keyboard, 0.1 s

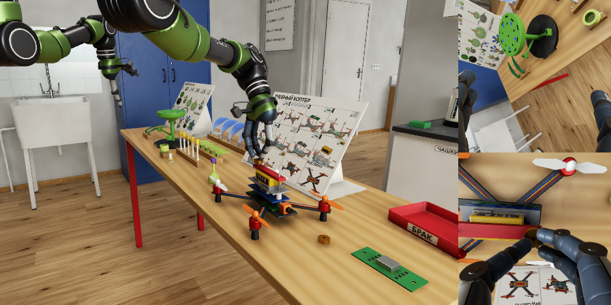R 77 223 780, -2 100 6, -57 -6 82, 5, tips 0 -12 145, 12 11 147, -12 11 147. L -390 83 1200, 21 70 68, -21 72 -67, 126, tips 0 75 145, 12 -74 147, -12 -74 147. Base. Camera 1148, 0 27 96, 100 1 0

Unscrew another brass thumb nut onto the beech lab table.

R> a1 f1 s1 i1 e12
